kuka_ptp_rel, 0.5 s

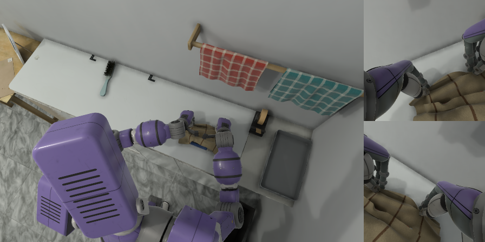R joints 39 21 -26 94 20 -66 24, 534 -124 831, -1 14 -99, 100 10 0, 0, tips 15 40 125, 22 51 126, 5 50 125, -12 47 122. L joints 58 19 -65 92 8 -77 79, 517 13 832, 3 -13 -99, -97 -23 0, 0, tips 14 -40 125, 22 -52 126, 4 -50 125, -12 -47 122. Torso joints 484. Base. Camera 144 -190 1965, 30 21 -93, 39 -92 -8

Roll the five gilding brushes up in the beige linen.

R: PTP_REL {A1 0.04, A2 0.02, A3 0.02, A4 0.21, A5 0.01, A6 -0.23, A7 0.06}
R: GRIP(0.5)
L: PTP_REL {A1 0.08, A2 0.07, A3 0.13, A4 0.31, A5 0.13, A6 -0.30, A7 -0.11}
L: GRIP(0.2)
